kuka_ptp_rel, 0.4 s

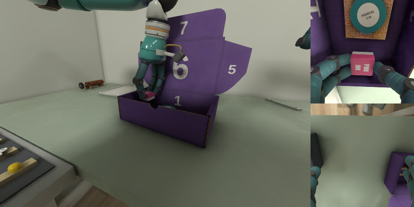R joints 126 56 -76 118 111 -79 -25, 386 -17 975, -4 17 -98, -41 90 17, 126, tips 0 -75 145, 12 74 147, -12 73 147. L joints 86 92 -60 129 91 -95 73, 387 334 872, -5 20 -98, -97 -24 0, 30, tips 0 24 145, 12 -24 146, -12 -23 147. Torso joints 396. Base. Head 46 20. Camera 162 67 962, 65 67 -34, 72 -70 0

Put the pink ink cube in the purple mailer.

R: PTP_REL {A1 -0.14, A2 -0.07, A3 -0.08, A4 0.00, A5 -0.10, A6 0.09, A7 0.00}
L: PTP_REL {A1 -3.57, A2 -2.27, A3 -3.42, A4 -0.60, A5 -5.60, A6 3.79, A7 1.18}
L: GRIP(15.2)
